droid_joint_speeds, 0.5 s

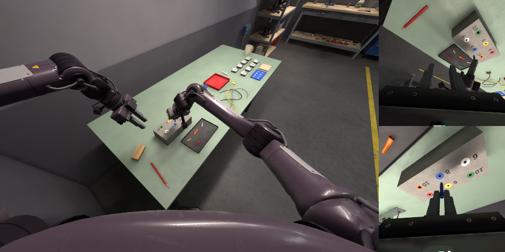R joints 62 2 -61 60 -62 -41 95, 624 96 147, 38 27 -88, -43 90 9, 8. L joints 123 62 -125 106 -57 33 53, 478 213 272, 1 -49 -87, 100 4 -2, 30. Torso joints 842. Camera 133 5 696, 62 1 -79, 2 -100 0

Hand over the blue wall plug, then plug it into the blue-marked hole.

[0.10, -0.24, -0.09, -0.43, 0.07, 0.00, -0.17, 1.00, 0.00, 0.00, 0.00, 0.00, 0.00, 0.00, 0.00, 0.73, 0.000]
